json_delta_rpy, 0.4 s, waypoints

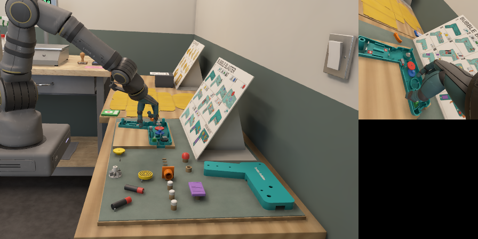R 467 40 76, 0 0 -100, 79 61 0, 30, tips 13 10 105, 13 68 105, 5 37 61. Base. Camera 451 -1063 442, 10 95 -30, 99 -9 5

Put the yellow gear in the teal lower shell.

{"arm": {"position": {"x": -88.2, "y": -126.2, "z": -1.9}, "rotation": {"roll": 0.0, "pitch": 0.1, "yaw": 9.0}, "grip": 0.38, "thumb": {"thumb_x": 0.1, "thumb_y": -0.5, "thumb_z": 0.0}, "index": {"index_x": 0.0, "index_y": 0.3, "index_z": 0.0}, "middle": {"middle_x": -0.1, "middle_y": 0.0, "middle_z": 0.3}}, "base": {"forward": -0.2, "left": 0.0, "turn_left": 0.0}}
